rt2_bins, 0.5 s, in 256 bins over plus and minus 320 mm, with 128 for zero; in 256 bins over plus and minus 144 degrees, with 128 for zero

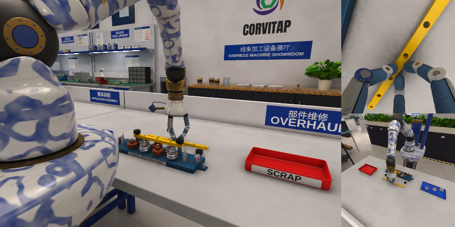R 565 12 844, 0 0 -100, 100 0 0, 14, tips 0 -9 147, 15 11 147, -14 11 147. Base. Camera -94 -361 1111, 84 50 -22, 52 -86 0

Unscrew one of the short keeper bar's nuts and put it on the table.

0 127 128 142 128 128 114 188 128 122 128 131 129 128 125 129 128 128 128 128
